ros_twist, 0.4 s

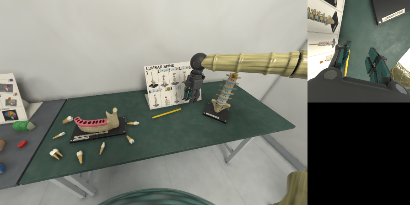R 688 -298 128, -1 0 -100, -98 -20 1, 51. Base. Head -6 40. Camera 135 -9 581, 76 -8 -65, -10 -99 0

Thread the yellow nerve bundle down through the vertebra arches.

twist: {linear: {x: 0.068, y: 0.038, z: -0.132}, angular: {x: 0.00, y: 0.00, z: 0.20}}
gripper: {position: 0.051}
cmd_vel: {linear: {x: 0.000, y: 0.000}, angular: {z: 0.000}}
head: {pan: 0.00, tilt: 0.00}
